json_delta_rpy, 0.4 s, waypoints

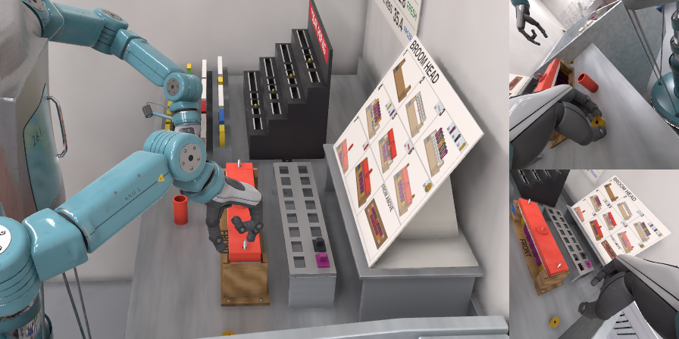R 490 -264 203, 1 0 -100, 90 44 1, 24, tips 15 19 124, 16 74 126, 6 43 74. L 390 187 19, 0 0 -100, -17 99 0, 18, tips 16 -32 124, 24 -65 125, 7 -65 125. Base. Camera 461 -1185 899, 5 85 -52, 100 -5 2

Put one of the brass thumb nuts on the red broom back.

{"right": {"thumb": {"thumb_x": 0.3, "thumb_y": 0.3, "thumb_z": -0.1}, "index": {"index_x": 0.0, "index_y": -0.5, "index_z": 0.0}, "middle": {"middle_x": 0.1, "middle_y": 0.5, "middle_z": -0.6}}, "left": {"position": {"x": 17.7, "y": -8.0, "z": 81.8}, "grip": 0.04, "thumb": {"thumb_x": 0.7, "thumb_y": -10.8, "thumb_z": -2.9}, "index": {"index_x": -0.8, "index_y": 5.3, "index_z": -1.1}, "middle": {"middle_x": -0.1, "middle_y": 5.3, "middle_z": -1.8}}, "base": {"forward": 0.0, "left": 0.1, "turn_left": 0.0}}
